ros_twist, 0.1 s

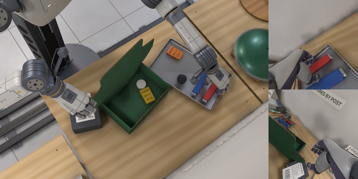R 422 -243 283, -1 17 -98, 100 8 0, 44, tips 15 18 124, 21 77 125, 4 76 125, -12 77 122, -28 79 109. L 774 197 27, 0 11 -99, -100 1 0, 47, tips 15 -15 124, 21 -77 125, 4 -77 125, -13 -77 122, -28 -80 109. Base. Camera 701 -423 1238, -16 31 -94, 82 57 5

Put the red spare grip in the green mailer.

right_twist: {linear: {x: 0.000, y: 0.000, z: 0.000}, angular: {x: 0.00, y: 0.00, z: 0.00}}
right_gripper: {position: 0.044}
right_thumb: {thumb_x: 0.000, thumb_y: 0.000, thumb_z: 0.000}
right_index: {index_x: 0.000, index_y: 0.000, index_z: 0.000}
right_middle: {middle_x: 0.000, middle_y: 0.000, middle_z: 0.000}
right_ring: {ring_x: 0.000, ring_y: 0.000, ring_z: 0.000}
right_little: {little_x: 0.000, little_y: 0.000, little_z: 0.000}
left_twist: {linear: {x: 0.000, y: 0.002, z: -0.014}, angular: {x: 0.00, y: 0.00, z: 0.00}}
left_gripper: {position: 0.039}
left_thumb: {thumb_x: 0.000, thumb_y: -0.012, thumb_z: 0.000}
left_index: {index_x: 0.000, index_y: 0.015, index_z: 0.000}
left_middle: {middle_x: 0.000, middle_y: 0.015, middle_z: 0.000}
left_ring: {ring_x: 0.000, ring_y: 0.015, ring_z: 0.000}
left_little: {little_x: 0.000, little_y: 0.014, little_z: 0.000}
cmd_vel: {linear: {x: 0.000, y: 0.000}, angular: {z: 0.00}}
